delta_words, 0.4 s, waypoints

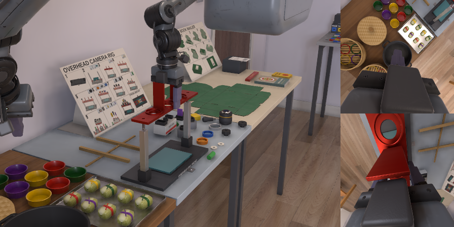R -8 476 1351, 1 100 0, -87 0 50, 60. L -325 362 863, -6 83 56, 99 0 11, 0. Base. Camera 1480, 0 35 93, 100 0 0

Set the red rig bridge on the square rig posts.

R down 9 tipaway 0 close 12 L right 0 open 1
